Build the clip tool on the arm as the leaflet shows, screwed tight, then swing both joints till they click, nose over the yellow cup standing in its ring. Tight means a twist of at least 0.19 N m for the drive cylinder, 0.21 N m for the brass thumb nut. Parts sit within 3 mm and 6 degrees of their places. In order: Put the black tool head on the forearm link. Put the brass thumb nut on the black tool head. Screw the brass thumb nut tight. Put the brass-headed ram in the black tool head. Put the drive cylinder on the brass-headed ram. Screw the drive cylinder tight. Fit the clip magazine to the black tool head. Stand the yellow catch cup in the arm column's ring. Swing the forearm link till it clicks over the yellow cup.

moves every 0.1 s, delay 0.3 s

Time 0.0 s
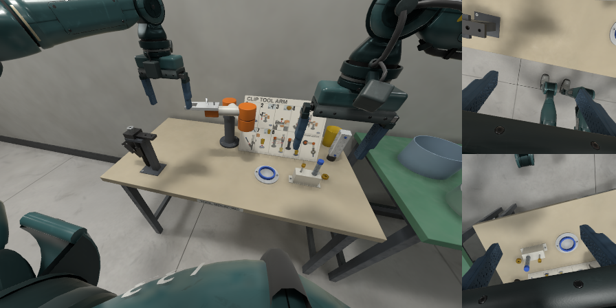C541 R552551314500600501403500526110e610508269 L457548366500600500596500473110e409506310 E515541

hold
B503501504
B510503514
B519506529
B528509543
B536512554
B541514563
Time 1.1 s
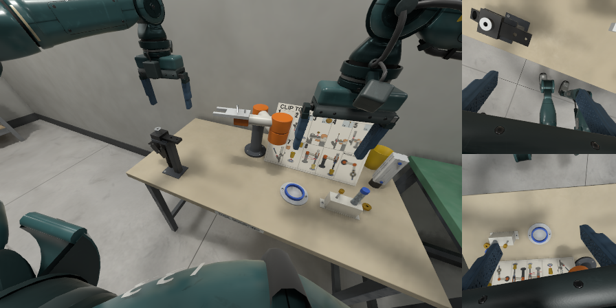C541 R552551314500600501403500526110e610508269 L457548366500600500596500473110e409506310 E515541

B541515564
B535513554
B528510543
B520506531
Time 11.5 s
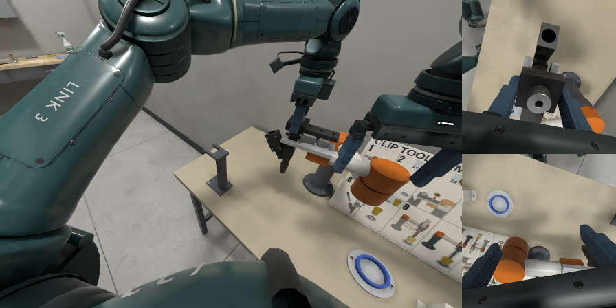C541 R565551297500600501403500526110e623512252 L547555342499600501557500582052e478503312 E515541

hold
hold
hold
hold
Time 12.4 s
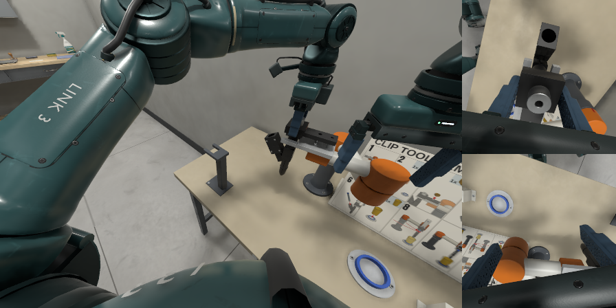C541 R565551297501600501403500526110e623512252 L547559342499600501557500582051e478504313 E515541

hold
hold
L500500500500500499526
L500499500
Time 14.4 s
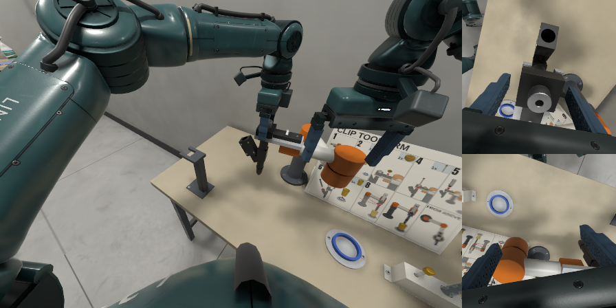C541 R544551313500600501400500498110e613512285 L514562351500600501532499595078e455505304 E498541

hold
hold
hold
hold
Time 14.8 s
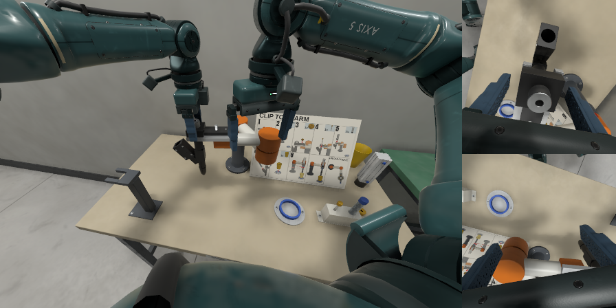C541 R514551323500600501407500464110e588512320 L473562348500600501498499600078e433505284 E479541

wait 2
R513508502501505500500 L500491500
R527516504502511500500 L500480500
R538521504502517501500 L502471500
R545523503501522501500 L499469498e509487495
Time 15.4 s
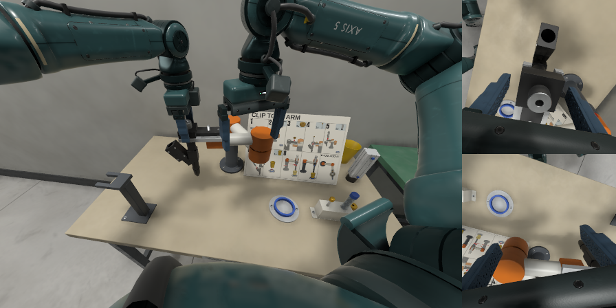C541 R514551323500600501407500464110e589513320 L472561348500600500497500600078e433505283 E478541

R551524501501525500500 L489471490
R555523499501526500460 L478477480
R556523497500527500460 L466489470
R556523496500527501460 L459500464499500500500
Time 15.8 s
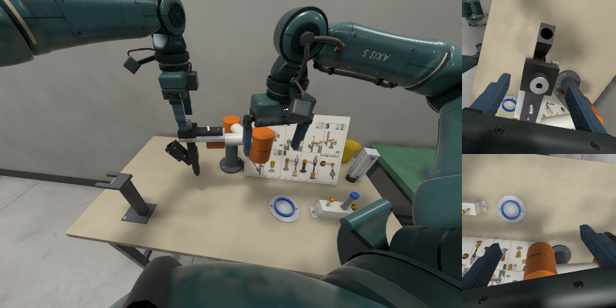C541 R531561324499600503400500491110e607524310 L471549347499600501497499600078e433499280 E478541

R556523496500528501460 L456507461e449490466
R556524496500528500462 L456510460e452494463
R556525497500528500500e517532445 L456512459e454500462
R554527498500528500500e511526445 L455514460e456505460
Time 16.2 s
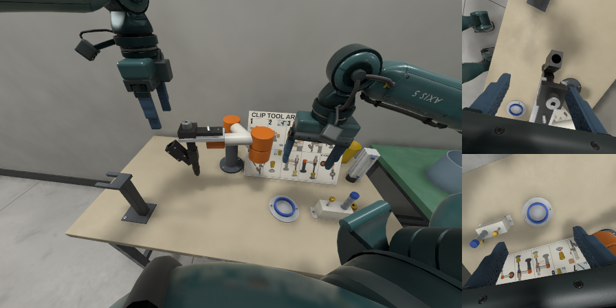C541 R559572323499600504407497537079e624539287 L453546331499600501497499600078e413493268 E478541

R553529500500529500500e507513448 L455515460e459508459
R553531502499529500500e504500453 L455515460499500500500e463511458
R552534504499528500500e501499463 L455516460e466515456
R550536507500527500500e500501474 L455516461499500500500e469519455
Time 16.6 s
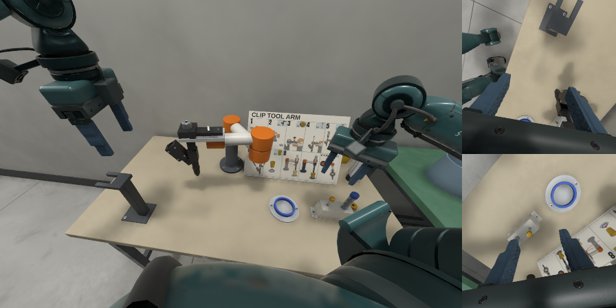C541 R580583321499600504427497568050e629550263 L436551316499600501497499600078e393495251 E478541

R546539510500527500500e499502485 L455517461e472524454
R543542512500526500500e500501495 L455517460e476527452
R539545514500525500500e500501505 L456517460e480530452
R534546516499524500500e500501513 L456516460e484535453
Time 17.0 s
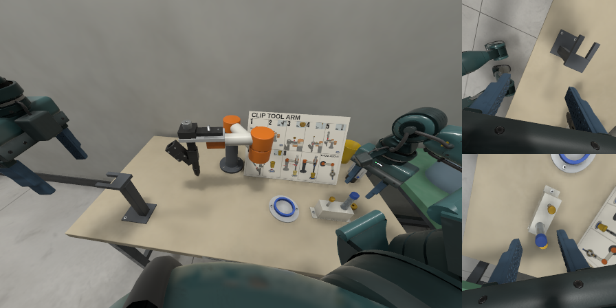C541 R602598323500600503462497592050e629550251 L417557299500600501497499600078e379503230 E478541

R527543517499521500500e500501519 L457516462e489536455
R521539515500517499500e500500521 L460516465e493538459
R515533512500513499500e500499520 L466513470e496536468
R509525509499509500500e499499517 L472511476e500529476
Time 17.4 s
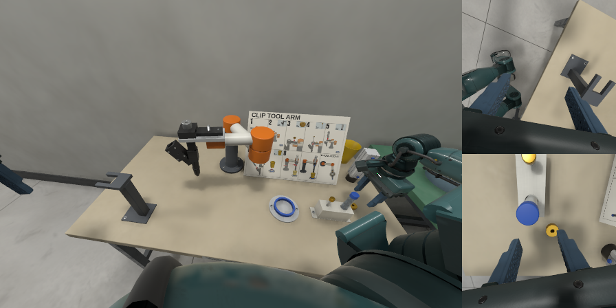C541 R619620329499600501502499600050e629550256 L396565280500600501497499600078e372518209 E478541

R504514506500504500500 L483507486e501515487
L494502495499500500500e500506497
hold
hold
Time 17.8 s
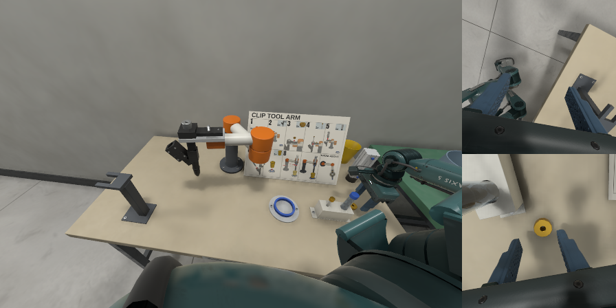C541 R623630332500600499516501599050e629550262 L385570271500600501497499600078e371530198 E478541

hold
hold
L499499501
hold
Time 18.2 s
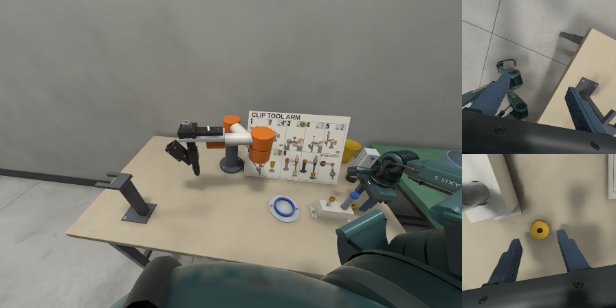C541 R623631333500600500516500599050e629550262 L384570270500600500497500600078e371531198 E478541

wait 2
R498510501
R496519502
R497520502e499492517
R499515501e499490516
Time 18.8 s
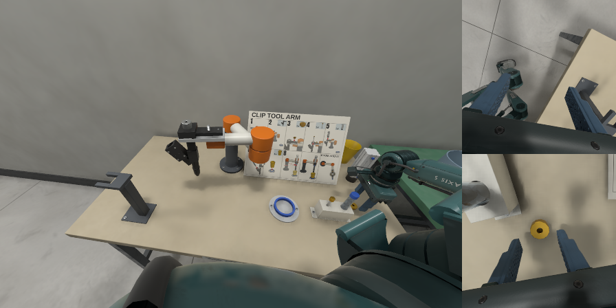C541 R623631333500600500516500599050e629549263 L384570271500600500497500600078e371530198 E478541

R500508500500501500500
hold
R500500500500500500500
hold
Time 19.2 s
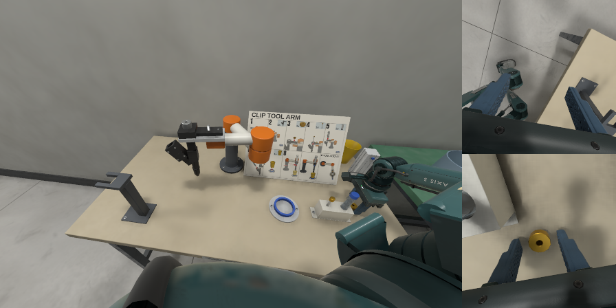C541 R622639333500600500516500599050e629546269 L384570271500600500497500600078e371530198 E478541

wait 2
R500500500500500500460
R500500500500500500460
R500500500500500500460
R500500500500500500462
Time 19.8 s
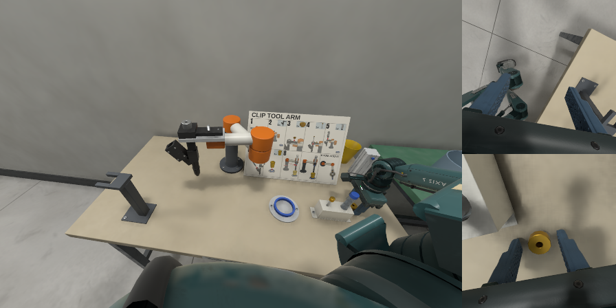C541 R622639334500600500516500599047e629546269 L384570271500600500497500600078e371530198 E478541

hold
hold
R500495500
R500486500e501496496
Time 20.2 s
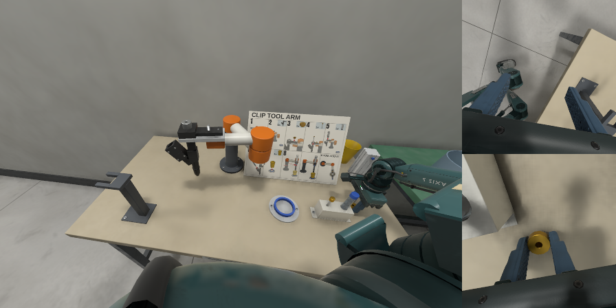C541 R622639334500600500516500599029e629546269 L384570271500600500497500600078e371530198 E478541

R500477500e502493490
R500470500e502496488
R500474500e501501490
R500487500e501500494
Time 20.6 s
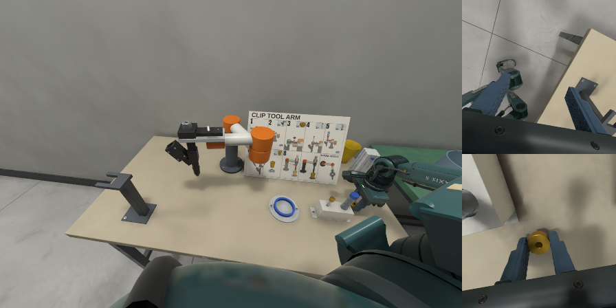C541 R622632333500600500516500599029e629545267 L384570271500600500497500600078e371530198 E478541

R500497500
hold
hold
hold
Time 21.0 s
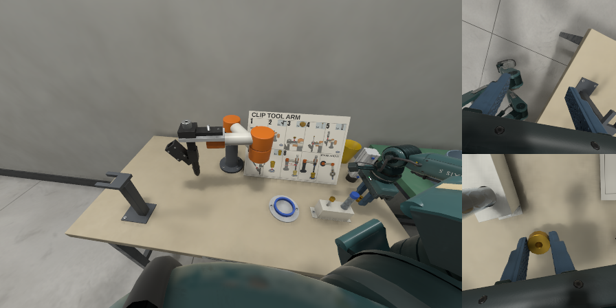C541 R622626333500600500516500599029e630544264 L384569270500600500497500600078e371530198 E478541

hold
R499501501
hold
hold
hold
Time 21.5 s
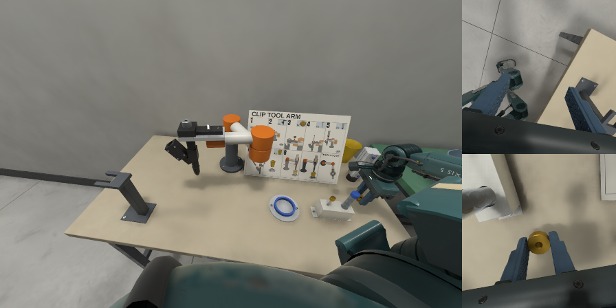C541 R622626334500600500516500599029e630544264 L384569271500600500497500600078e371530198 E478541

R493486502500495499500
R484471505500490498500
R474461507500485498500
R467458508500482499500
R461456509499480499500e498501513
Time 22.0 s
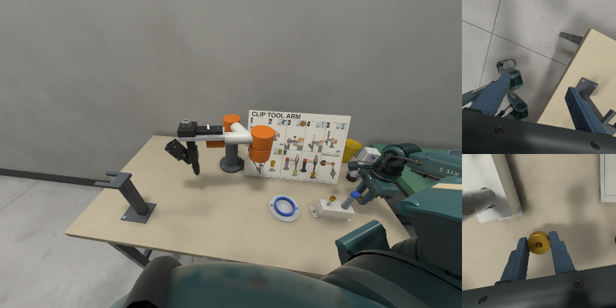C541 R620622334501600500511500599029e630543264 L384569271500600500497500600078e371530198 E478541

R457455509499480500500
R455455508499479500500
R453458506499479500500
R451458506499479500500
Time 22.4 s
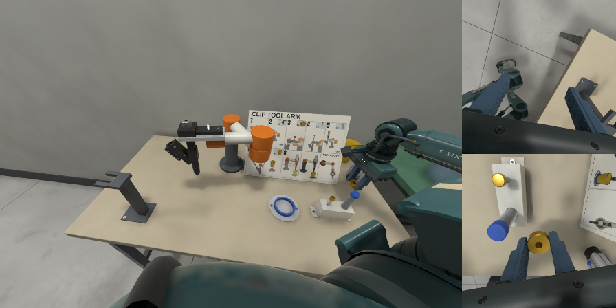C541 R605604338503600500484500599029e629544269 L384569271500600500497500600078e371530198 E478541

R450460506499479500500
R449462505499479500500
R448463504499480500500
R447465504499480500500
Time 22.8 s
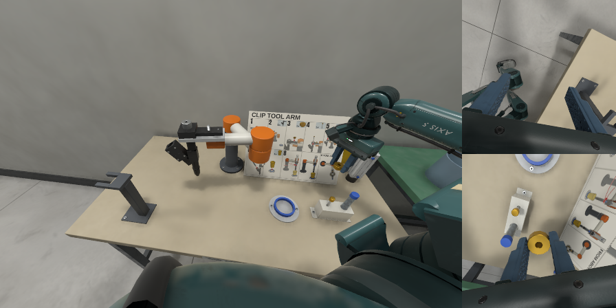C541 R581583341504600500450502587029e626541283 L384570271500600500497500600078e371530198 E478541

R445467504499480500500e471479543
R444470504499480501500
R443471503499480501500
R442474503499480501500
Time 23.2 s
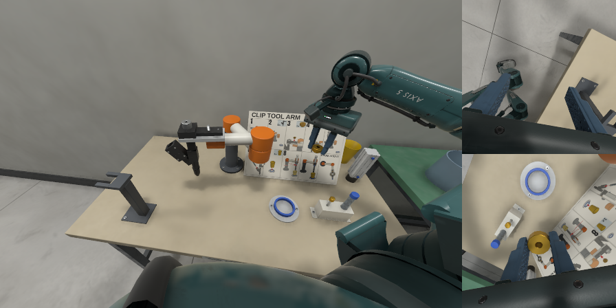C541 R561569343504600500429503570029e615534302 L384570271500600500497500600078e371530198 E478541

R440476503500480501500
R439479503500481501500e452474527
R439481503499481501500e450471521
R439484503500481501500e448474517
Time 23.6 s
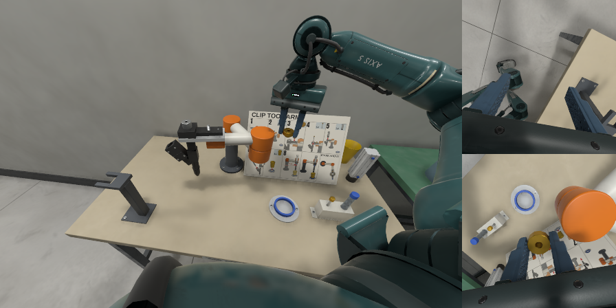C541 R536557345504600500411503545029e597524318 L384569271500600500497500600078e371530198 E478541

R439488503500482502500e447477512
R444491504500483502500e450482508
R451495504500485502500
R460500503500489502500
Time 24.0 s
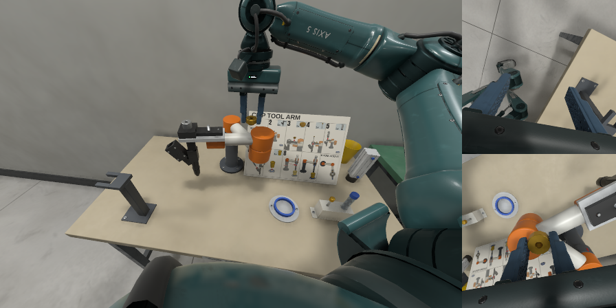C541 R509550346503600500402503518029e574513326 L384570271500600500497500600078e371530198 E478541

R470504503500494502500
R485504502
R496502501500499501500
hold
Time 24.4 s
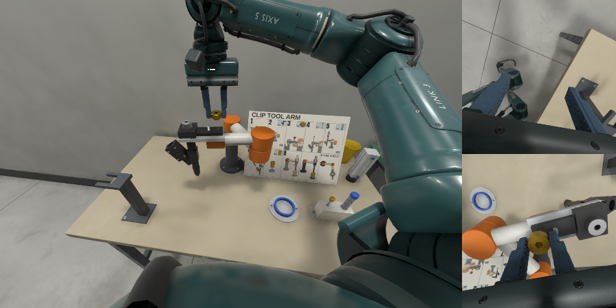C541 R489548347501600500400501498029e558511329 L384570271500600500497500600078e371530198 E478541

hold
R499503503
R499507506
R499509506
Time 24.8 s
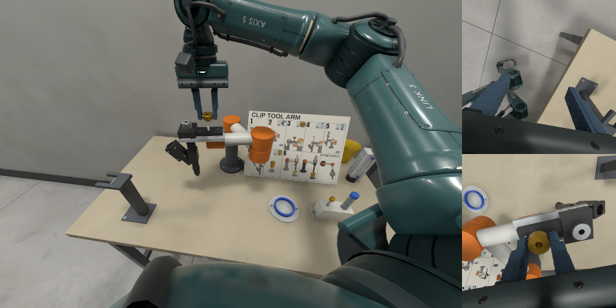C541 R486549348500600500400500496029e557511329 L384570271500600500497500600078e371530198 E478541

R499509503
R500506501
R500504500
R500503500
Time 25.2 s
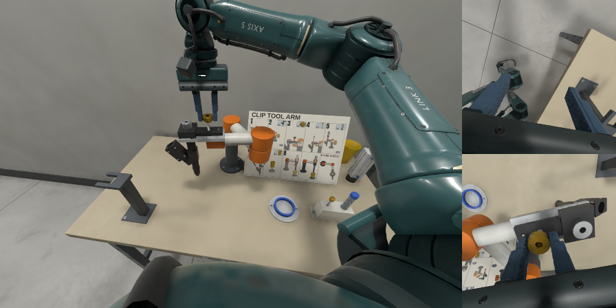C541 R486552350500600499400500497029e557513330 L384570271500600500497500600078e371530198 E478541

R500503500
R500503500
R500503500
R500502500
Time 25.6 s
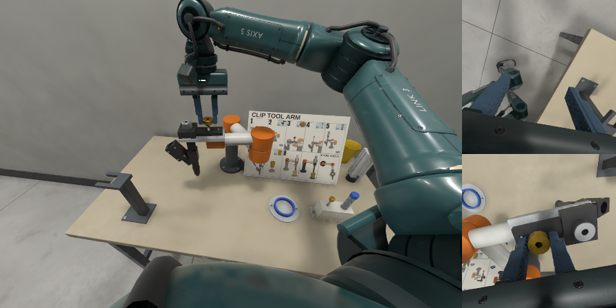C541 R486554350500600500400500497029e557514330 L384570271500600500497500600078e371530198 E478541

hold
hold
hold
hold
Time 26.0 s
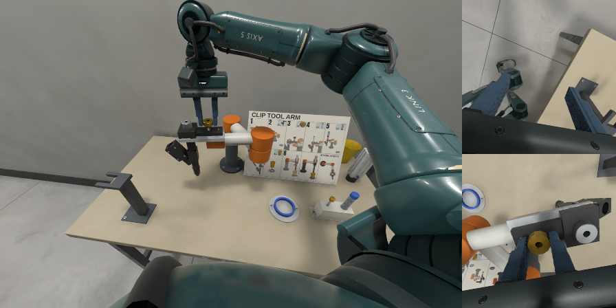C541 R486555350500600499400500497029e557514330 L384570271500600500497500600078e371530198 E478541

hold
R501499500
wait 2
R500503500
R500506500501504500500
R500505500500525500500
R501502500500547499500e500494498
R501501500500558499500
R500501500500560499500
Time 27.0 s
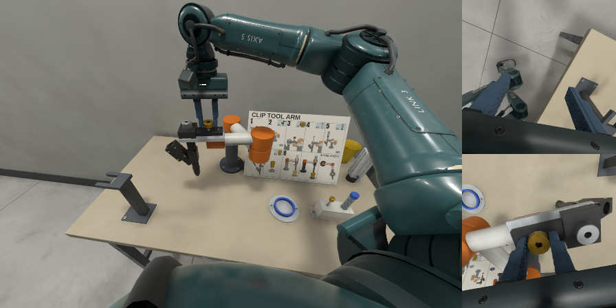C541 R486556350500600500400500504029e558514330 L384570271500600500497500600078e371530198 E478541

R500501500499560499500e500490496
R500501500499559499500
R500501500500560499500
R500501500500560499500
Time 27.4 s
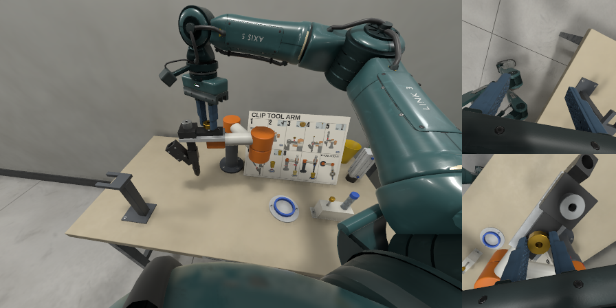C541 R486556350500600500446500584029e558511329 L384570271500600500497500600078e371530198 E478541

R500501501500559499500e499490495
R500501501500559499500
R500501501500560500500
R500501500500560500500
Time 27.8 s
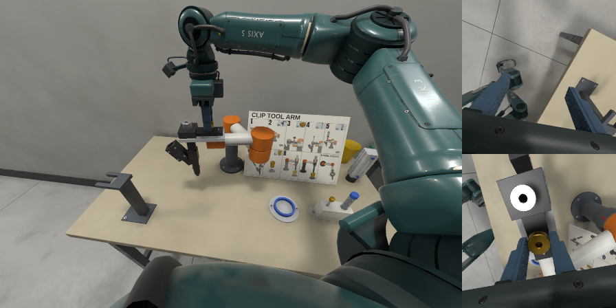C541 R486556350500600500532500595029e558507327 L384570271500600500497500600078e371530198 E478541

R500501500500560499500e498488494
R500501500499560499500
R500501500499559499500
R500501500500559499500e496487492
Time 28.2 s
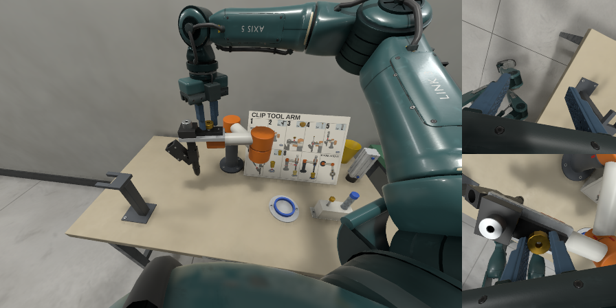C541 R486556350500600500594500533029e557502325 L384570271500600500497500600078e371530198 E478541

R500501501500560499500
R500501501500560499500
R501501500500560499500
R501501500499557499500
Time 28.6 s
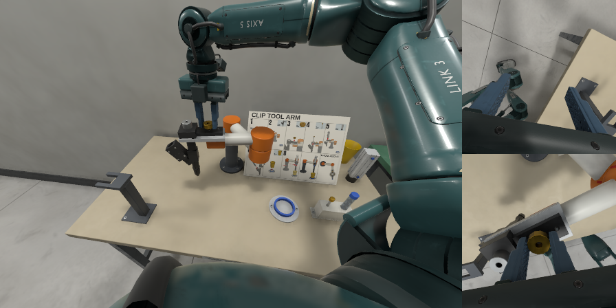C541 R486557350499600500591501457029e556497322 L384570271500600500497500600078e371530198 E478541

R501501500499545499500e494489492
R500501500499530499500
R500501500499516499500
hold
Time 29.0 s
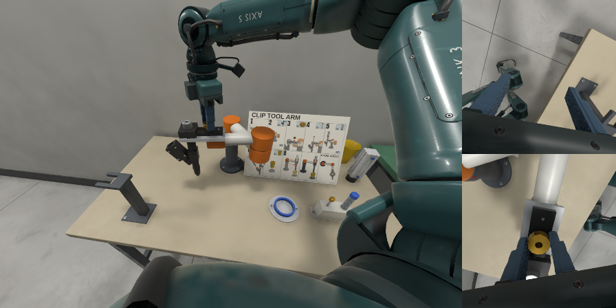C541 R486557350499600500527501404029e554492318 L384570271500600500497500600078e371530198 E478541

hold
R500501500500499500510
hold
hold
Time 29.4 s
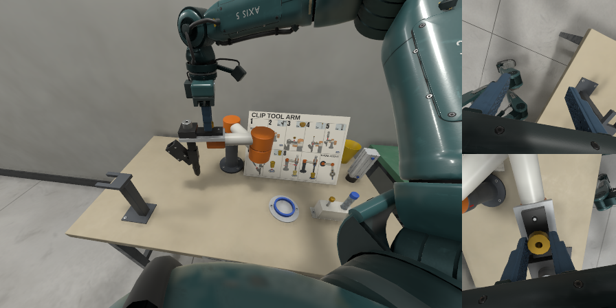C541 R486557350500600500506500400029e553491318 L384570271500600500497500600078e371530198 E478541

hold
R500499500500496500500
R500500500500475500500
R500500500500453500500
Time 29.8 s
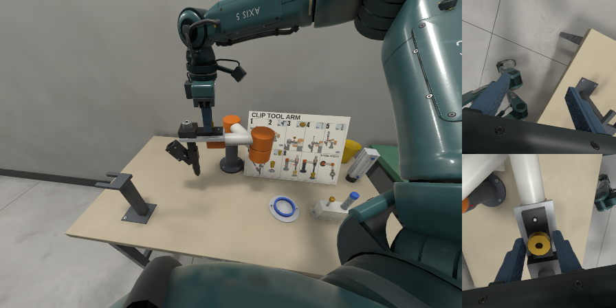C541 R486557350500600500507500400039e553491318 L384570271500600500497500600078e371530198 E478541

R500500500500443501500
R501500500500441501500
R500500500500440500500
R500500500500440500500e502510506
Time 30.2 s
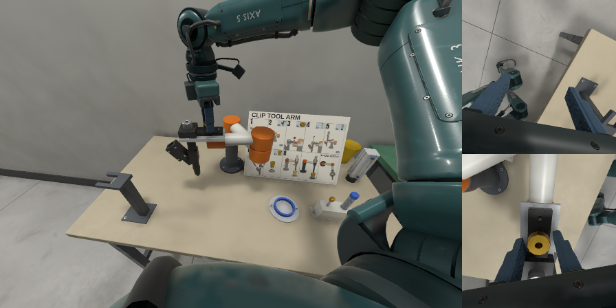C541 R486557350500600500552500414039e555495321 L384570271500600500497500600078e371530198 E478541

R500500500500440501500
R500500500500440501500
R500500500500441501500
R500500500500441501500
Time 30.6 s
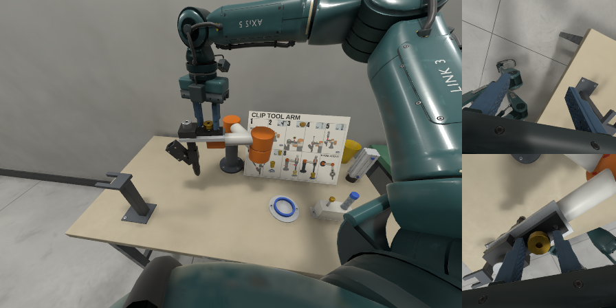C541 R486557350500600500599500487039e557500324 L384570271500600500497500600078e371530198 E478541

R500500500501440501500e501508504
R500500500501440500500
R500499500500440500500
R500500501500441501500
